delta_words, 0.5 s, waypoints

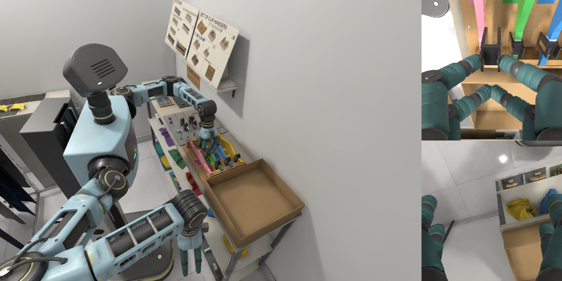R -20 659 244, 0 100 0, -20 0 98, 112, tips 19 -66 131, 19 66 131, -19 66 131, -19 -66 131. L 45 720 718, 12 97 -23, 89 0 46, 13, tips 19 13 129, 19 -16 131, -19 -5 127, -19 4 126. Base. Camera 874, 5 67 74, 100 -7 0

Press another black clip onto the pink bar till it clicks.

R right 0 tipaway 0 L right 5 down 29 near 45 tipaway 0 close 13t500461471i500552439m500541453r500459453 B500500500
